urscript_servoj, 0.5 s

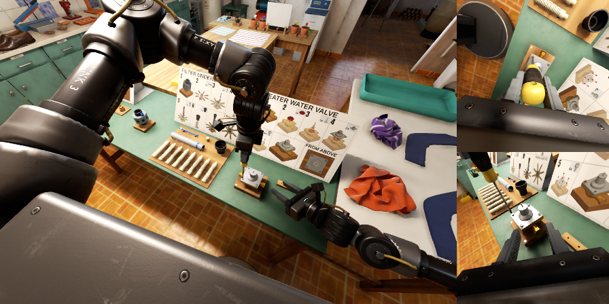R joints 43 45 -92 123 11 -31 -131, 449 -65 132, 55 72 -43, 79 -61 0, 46. L joints 106 11 -110 107 -70 10 98, 476 84 239, 0 0 -100, 100 6 0, 33. Torso joints 817. Base. Camera 121 23 706, 58 20 -79, 32 -95 0
servoj([0.7504, 0.7927, -1.6130, 2.1450, 0.1843, -0.5405, -2.2867]) # right
rq_move(147) # right
servoj([1.8505, 0.1999, -1.9117, 1.8690, -1.2219, 0.1795, 1.7178]) # left
rq_move(179) # left
set_torso([0.817])
set_base([0.000, 0.000, 0.0000])

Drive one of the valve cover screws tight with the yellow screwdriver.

servoj([0.7498, 0.7933, -1.6131, 2.1463, 0.1853, -0.5405, -2.2878]) # right
servoj([1.8470, 0.1938, -1.9312, 1.8675, -1.2016, 0.1747, 2.1611]) # left
rq_move(254) # left
set_base([0.000, 0.000, -0.0001])
